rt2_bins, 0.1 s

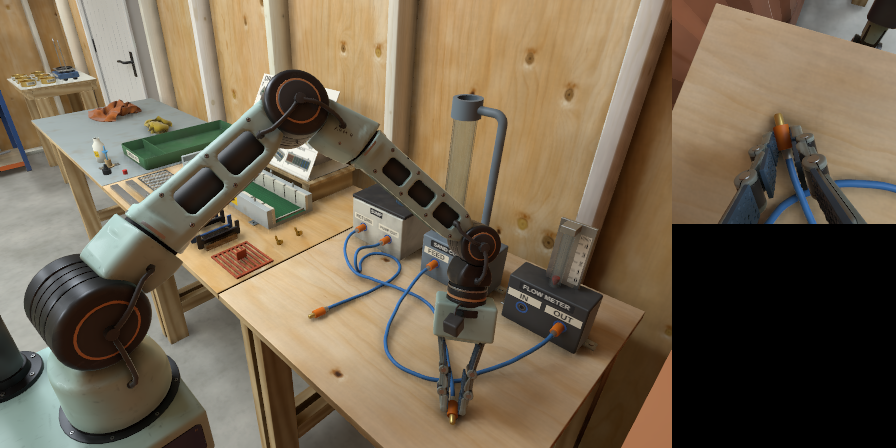R 463 -251 26, -28 -19 -94, -56 83 0, 17. Base. Camera -15 -490 670, 58 64 -50, 74 -67 -2

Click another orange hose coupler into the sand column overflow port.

0 128 128 134 128 128 132 255 128 128 128
